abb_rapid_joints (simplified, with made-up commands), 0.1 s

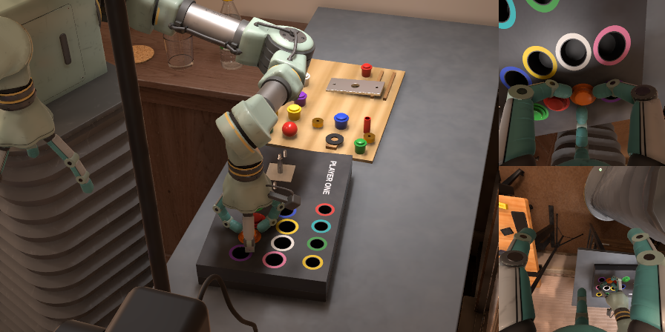R joints 103 42 -71 138 -107 125 146, 305 -170 274, 0 0 -100, 0 100 0, 142, tips 0 -82 147, 71 41 147, -71 41 147. L joints 72 29 -78 101 -145 117 -16, 484 113 55, 0 0 -100, 68 -74 0, 34, tips 0 26 131, 22 -12 132, -21 -12 131. Torso joints 410. Base. Camera 1208 -625 1022, -55 57 -61, 74 67 -5
T_ROB_R: MoveAbsJ [102.9,42.2,-71.5,138.0,-106.8,125.0,146.1], v10, fine, tool0;
T_ROB_R: g_MoveTo 142.1;
T_ROB_R: Set_thumb [0.0,-81.8,146.7];
T_ROB_R: Set_index [70.7,40.8,146.7];
T_ROB_R: Set_middle [-70.7,40.8,146.7];
T_ROB_L: MoveAbsJ [71.7,28.5,-78.5,101.4,-144.8,117.5,-16.4], v10, fine, tool0;
T_ROB_L: g_MoveTo 33.6;
T_ROB_L: Set_thumb [0.0,26.1,131.3];
T_ROB_L: Set_index [21.5,-12.0,132.2];
T_ROB_L: Set_middle [-20.5,-11.9,131.4];
Set_torso [410.0];
Set_base [0.0,0.0,0.0];

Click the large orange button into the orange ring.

T_ROB_L: g_MoveTo 35.7;
T_ROB_L: Set_thumb [0.0,26.0,132.3];
T_ROB_L: Set_index [22.6,-12.4,131.9];
T_ROB_L: Set_middle [-22.4,-12.8,132.3];
Set_base [0.0,0.1,0.0];
